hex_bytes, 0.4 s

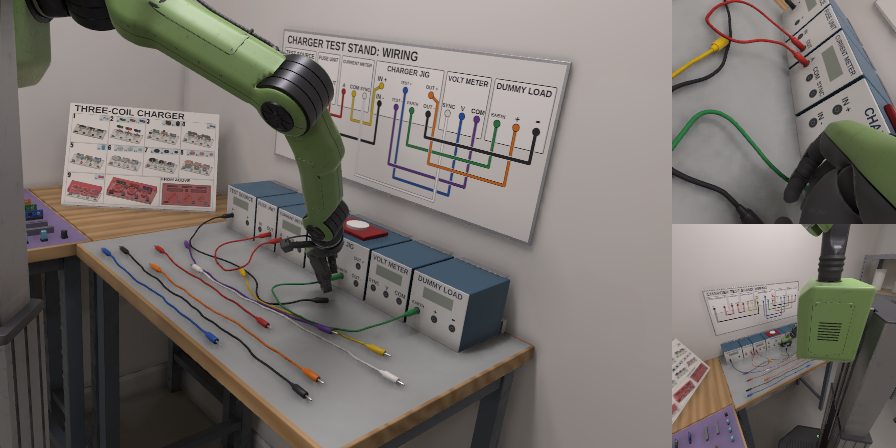R 31 505 1122, 27 96 7, -23 -1 97, 6, tips 17 32 106, 18 63 108, 7 43 74, -10 40 66. Base. Camera 536, 3 31 95, 99 -11 0

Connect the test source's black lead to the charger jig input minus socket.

7BC8887CF91E7D9AC0EFB800800800800800800800800800800800800800800800
